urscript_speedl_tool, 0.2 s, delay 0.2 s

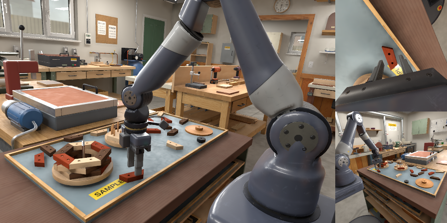R -75 356 622, 0 100 1, 53 0 -85, 44. Base. Camera 1286, 2 27 96, 100 -7 0

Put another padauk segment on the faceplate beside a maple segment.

speedl(in_tool([0.005, -0.005, -0.002, 0.00, 0.00, 0.00]), a=5)
rq_move(153)
set_base([0.000, 0.000, 0.00])
